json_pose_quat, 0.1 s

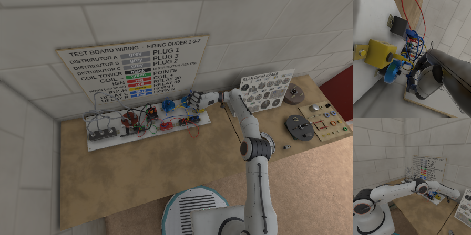R 849 115 120, 66 69 -28, -71 70 5, 0, tips 25 52 155, 26 77 157, 10 64 88, -14 61 79, -31 59 72. Base. Camera 279 346 989, 42 -14 -89, -9 -99 11
{"arm": {"position": [0.849, 0.115, 0.120], "rotation": [0.545, -0.295, 0.744, 0.251], "gripper": 0.000, "thumb": [0.025, 0.052, 0.155], "index": [0.026, 0.077, 0.157], "middle": [0.010, 0.064, 0.088], "ring": [-0.014, 0.061, 0.079], "little": [-0.031, 0.059, 0.072]}, "base": [0.000, 0.000, 0.000]}

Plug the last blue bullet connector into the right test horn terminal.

{"arm": {"position": [0.850, 0.115, 0.118], "rotation": [0.547, -0.308, 0.742, 0.233], "thumb": [0.025, 0.058, 0.152], "index": [0.027, 0.071, 0.154], "middle": [0.009, 0.064, 0.089], "little": [-0.031, 0.059, 0.073]}}
